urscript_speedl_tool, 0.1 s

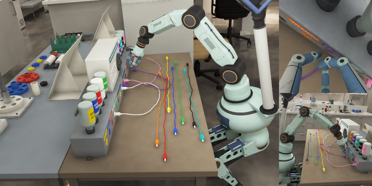R -120 707 1737, -50 87 6, -4 -9 100, 19, tips 0 -19 147, -10 -6 127, -18 10 147. Base. Camera 767, -4 47 88, 100 9 0

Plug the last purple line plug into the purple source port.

speedl(in_tool([-0.015, -0.010, -0.068, -0.06, 0.05, -0.03]), a=5)
rq_move(223)
set_thumb([0.000, 0.000, 0.000])
set_index([0.000, 0.000, 0.000])
set_middle([0.000, 0.000, 0.000])
set_base([0.000, 0.000, 0.00])
